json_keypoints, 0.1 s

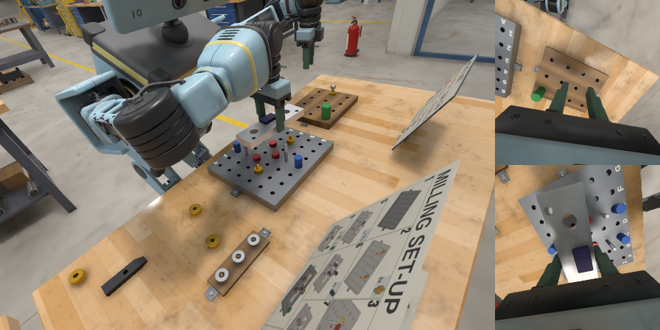R 410 -25 149, 1 0 -100, -95 33 -1, 58. L 379 343 168, -1 0 -100, -2 100 0, 34. Base. Camera 691 -524 508, -46 60 -65, 85 50 -15
{"right": {"points": [409.4, -24.4, 268.9, 447.2, -37.4, 149.3, 373.8, -12.1, 148.6]}, "left": {"points": [380.2, 343.2, 287.9, 378.1, 370.3, 168.0, 379.0, 316.2, 167.9]}, "base": [0.0, 0.0, 0.000]}

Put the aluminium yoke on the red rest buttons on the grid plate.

{"right": {"points": [392.0, -21.9, 230.9, 425.1, -27.9, 111.0, 360.0, -14.7, 110.8]}, "left": {"points": [380.4, 343.0, 287.8, 378.3, 370.2, 167.9, 379.1, 316.1, 167.8]}, "base": [-0.1, 0.1, 0.000]}
